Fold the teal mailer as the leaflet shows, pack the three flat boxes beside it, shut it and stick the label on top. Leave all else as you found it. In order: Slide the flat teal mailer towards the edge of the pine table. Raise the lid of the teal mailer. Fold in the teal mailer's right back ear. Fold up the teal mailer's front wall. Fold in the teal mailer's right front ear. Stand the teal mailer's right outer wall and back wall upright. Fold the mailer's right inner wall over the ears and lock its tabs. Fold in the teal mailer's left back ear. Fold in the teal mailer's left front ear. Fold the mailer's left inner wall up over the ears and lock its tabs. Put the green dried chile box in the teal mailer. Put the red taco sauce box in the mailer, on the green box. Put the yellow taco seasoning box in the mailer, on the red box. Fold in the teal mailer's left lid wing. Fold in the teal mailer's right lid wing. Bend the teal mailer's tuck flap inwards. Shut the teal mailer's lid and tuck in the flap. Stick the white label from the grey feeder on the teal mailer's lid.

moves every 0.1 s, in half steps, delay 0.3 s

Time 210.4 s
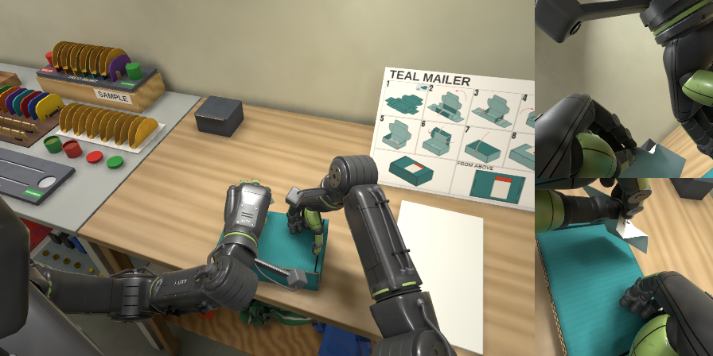C544 R508662370492596472453521586063t515508624i521586625m504585625r487586622l473588609e537632293 L485637378494563577472573438000t515457623i521448625m504450625r488452620l473451609e421668343

hold
R509488496
R517474493 L501500498501504503500
R519470499 L509506496502514508500
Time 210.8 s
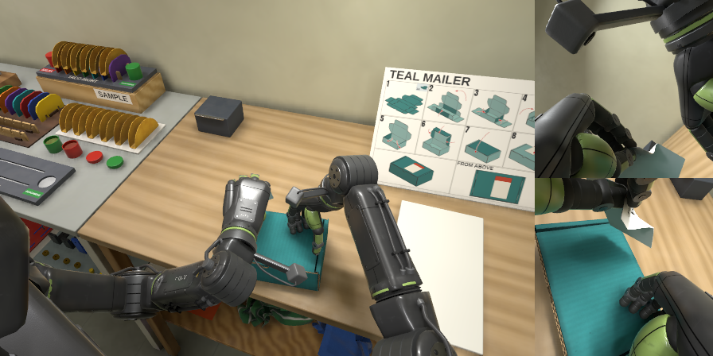C544 R508662370492596472453521586063t515508624i521586625m505585625r487586622l473588609e538632293 L485635378494563577472573438000t515457623i521448625m504450625r488452620l473451609e422668344

R515478501r501500499 L513512493504526514500
R513482505 L514514491503530515500t504490497i499510496m500501500
R515486506 L515514492503532515500
R517486507 L517514493505532516500
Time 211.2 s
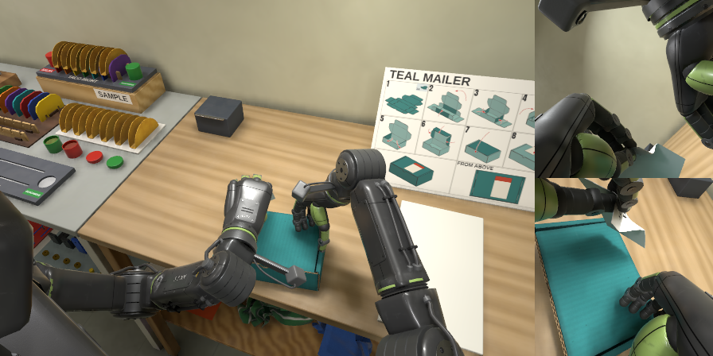C544 R512658370492595471453522586063t515508624i521586625m505585625r486586622l473588609e539629293 L486636378496562578467573440000t515457623i521448625m504450625r488452620l473451609e421668344

R518486505 L517514493505530516500
R518486505 L515514492505530516500e466490529
R516486504 L514512494504528514500e467488532
R508490502 L507506495502518508500e480492521
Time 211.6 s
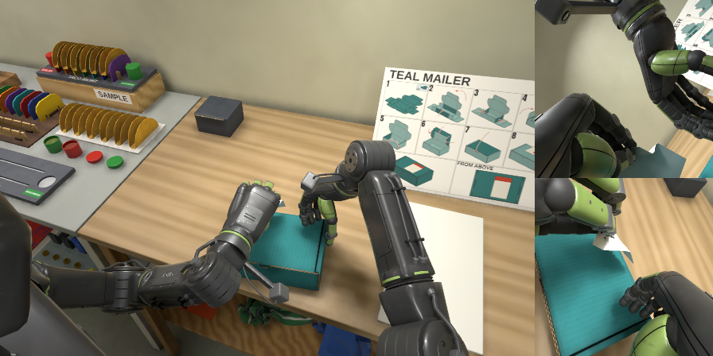C544 R515655371492595471453523586063t515508624i521586625m505585625r487586621l473588609e539627295 L490639377506560580446569452000t516457624i521447625m504449625r488452620l473451609e414668348

L502500496e492500507
R499498497 L499498497500502500500
hold
L498500499
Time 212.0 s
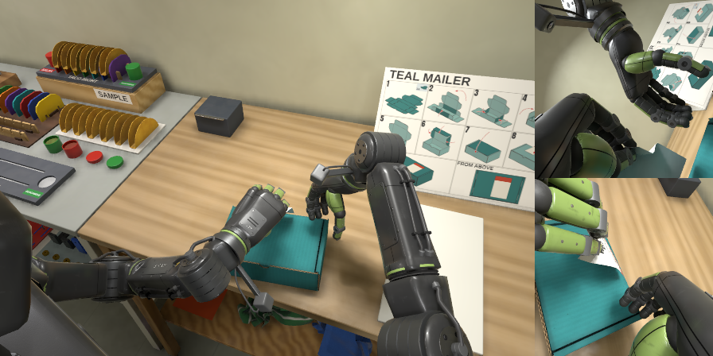C544 R519653372492595471453523586063t515508624i521586625m505585625r487586621l473588609e539624296 L494642376515559579432564466000t516457624i521447625m504449625r488452620l473451609e408667353

L498508499499500497500
L496518498498502495500
R496498498 L495524493499502493500
R494498499 L493524487500502491500
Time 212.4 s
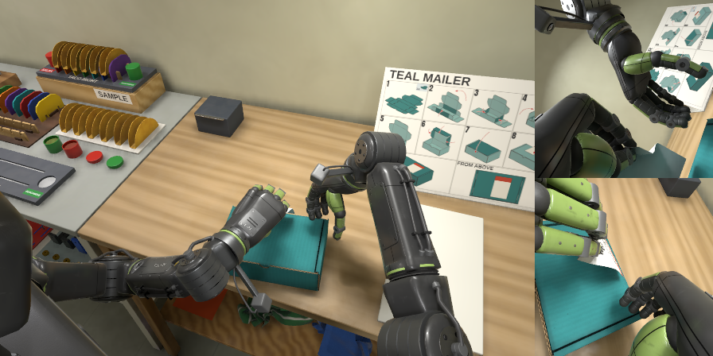C544 R519653372492595471453523586063t515508624i521586625m505585625r487586621l473588609e539624296 L494642375516559579431564466000t516457624i521447625m504449625r488452620l473451609e407667353

R491498500 L492522482499500490500
R491498500 L490522476499500490500
R488500501 L490522476499498488500
R483502502 L489524478500498487500
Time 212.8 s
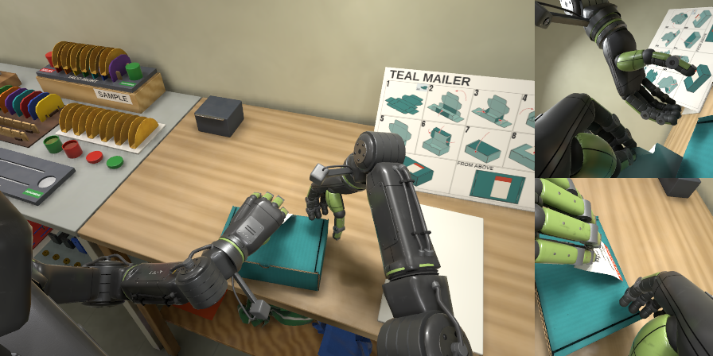C544 R518653372492595471453523586063t515508624i521586625m505585625r487586621l473588609e539624296 L493647374520558579434567467000t516457624i521447625m504449625r488452620l473451609e403669351

R480504503 L490526481499498486500
R480504503 L490526481499498486500
R478504504e495500504 L491528484500498484500e476506489
R476504503e495500504 L491528486500498484500
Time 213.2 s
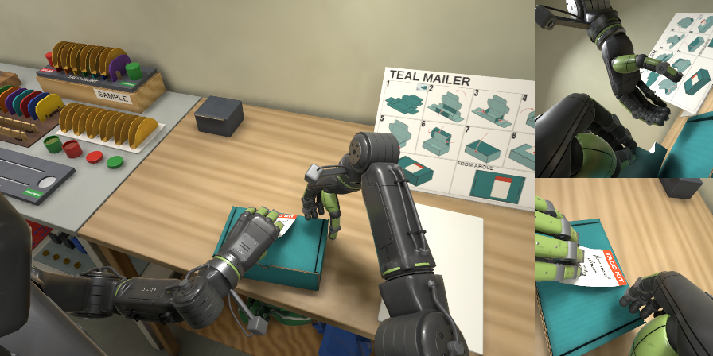C544 R516653373492595471453523586063t515508624i521586625m505585625r487586621l473588609e538625296 L491652370524557578440573466000t516457624i521447625m504449625r488452620l473451609e398672346

R483500502 L493516492499500488500
hold
L498498499500500500500
hold
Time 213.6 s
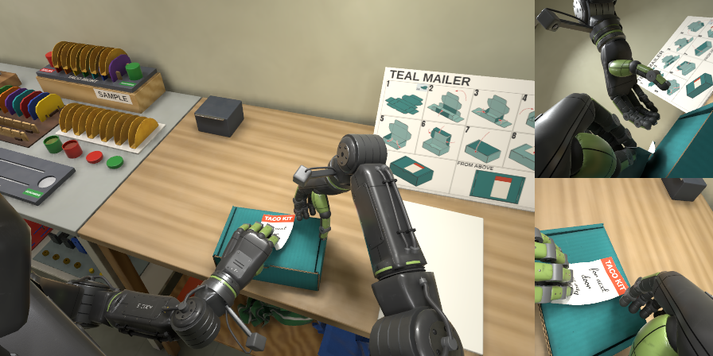C544 R511655374493595471453523586063t515508624i521586625m505585625r487586621l473588609e537625297 L490658367530554578450579465000t516457624i521447625m504449625r488452620l473451609e393673343

R496498500500498500500
R474502506500486500500
R450506512500474500500
R443510513500474500500
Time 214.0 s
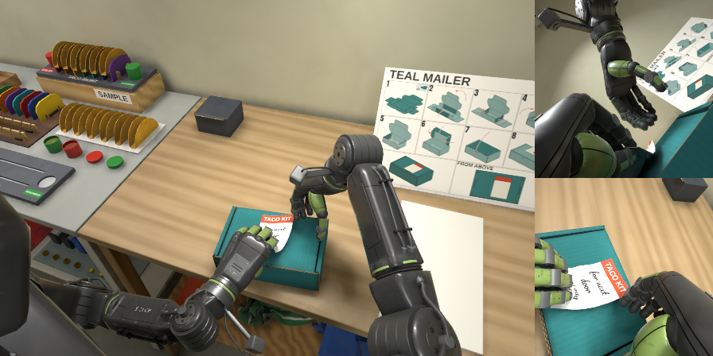C544 R511655374492595471453523586063t515508624i521586625m505585625r487586621l473588609e537625298 L489659366531554578451580464000t516457624i521447625m504449625r488452620l473451609e392673343

R449516511500484500500
R463522505
R478524502502498501500
R489524499
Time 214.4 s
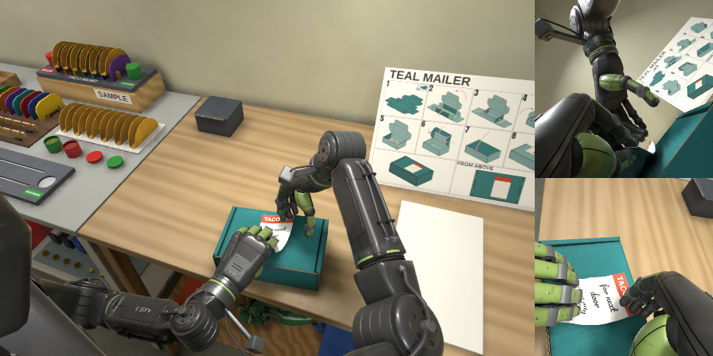C544 R503656376497595470442523578063t515508624i521586625m505585625r487586621l473588609e531625302 L489659366531554578451580464000t516457624i521447625m504449625r488452620l473451609e392673342

R495522497
R497516496r500502501
Rm499502501r500504501
hold
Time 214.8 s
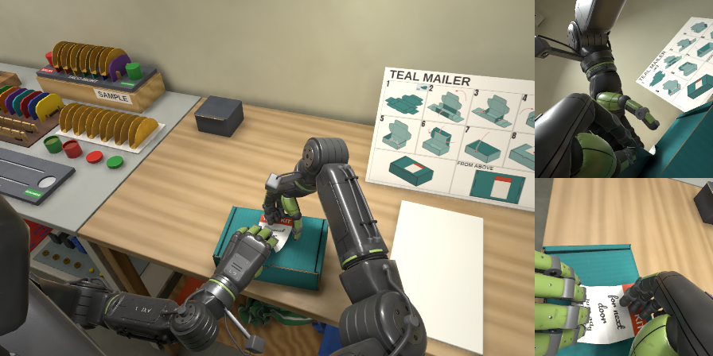C544 R497662378497595470439522576062t515508624i521586625m505585625r488584621l473588609e528628304 L489659366531554578451580464000t516457624i521448625m504449625r488452620l473451609e392673343

Rm499504501r500506501
Rr500507502 Lt503493497i499508497
Rm499505502r500508502 Lt501498499i500503499m500501499
Lt500501500i500499500m500499500r500499500l500499500
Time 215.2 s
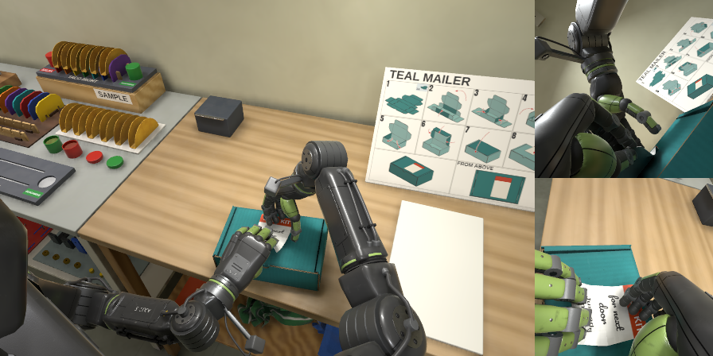C544 R497662378497596472439520577061t515508624i521586625m504583624r488582621l473588609e528628303 L489659366531554578451580465000t516457624i521448625m504448625r488452620l473451609e392673343

Rm499505501r500509501 Lt500503500i500496500m500496500r500496500l500496500
R500514496494500499500m499506501r499509501 Lt500505500i500494500m500494500r500494500l499495500
Rr499510501 Lt500515500i500486500m500486500r500486501l500482501
Rr499510501 Lt500517500i500489500r500489500l500484500
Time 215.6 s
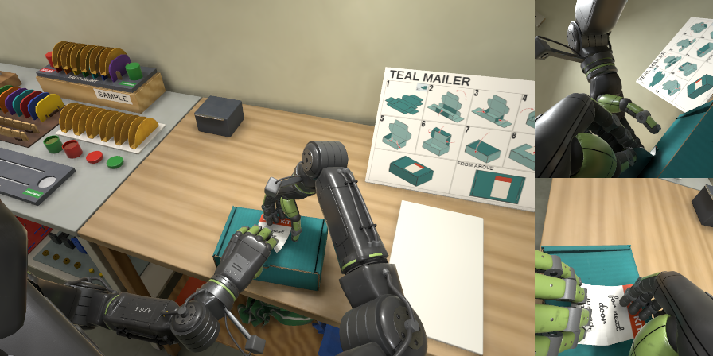C544 R497662378497596472439520577062t515508624i521586625m504584625r488583622l473588609e529628303 L490659366531554578451580465000t516458624i521447625m504448625r488452620l473450609e392673343

R500514496r499511500 Lt499516500r500491500
Rm499506501r499512500 Lt499511499r500493501l500496499
hold
Rr499512500 Lt499503500
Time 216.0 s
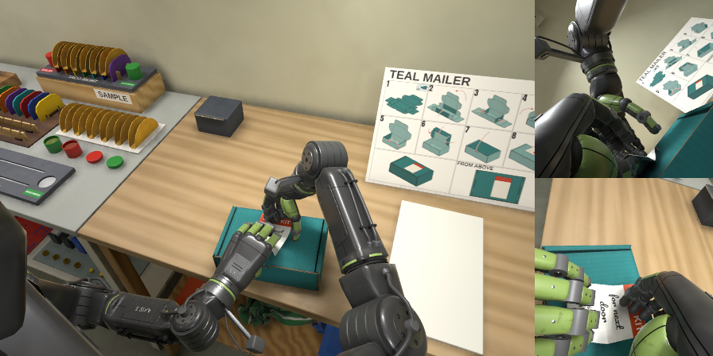C544 R497662378497596472439520577062t515508624i521586625m504585625r488583622l473588609e529628303 L490659366531554578451580465020t516470624i521435625m504435625r488440621l472435610e392673343

Lt500496501
Rm499504502 L499498497t500493501
Rr499511500 L492498482
L485498465498500499500
